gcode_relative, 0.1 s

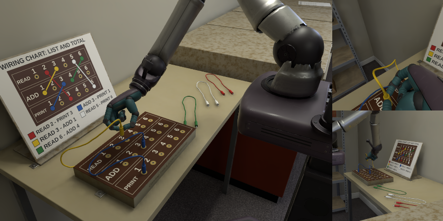R 441 263 152, -45 55 -71, 78 63 0, 1, tips 17 36 106, 19 58 108, 7 45 63, -10 43 56, -22 42 51. Base. Camera 4 734 612, 44 -73 -52, -85 -52 0

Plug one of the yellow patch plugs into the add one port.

G91 G1 X-6.1 Y5.9 Z-6.2 A0.0 B0.0 C0.0 S0.0
M100 (thumb) 0.0 1.9 -1.0
M100 (index) 0.3 -1.5 -1.0
